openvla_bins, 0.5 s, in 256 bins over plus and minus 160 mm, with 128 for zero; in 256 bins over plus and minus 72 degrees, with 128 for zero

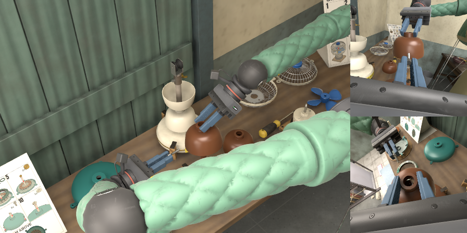R 79 22 1530, -70 69 17, -31 -50 81, 34. L -24 119 1498, 79 -46 40, 61 53 -59, 9. Camera 1440, -6 -71 -70

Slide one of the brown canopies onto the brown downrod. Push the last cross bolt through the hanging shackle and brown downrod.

129 137 128 128 127 129 1 128 128 128 128 128 128 0
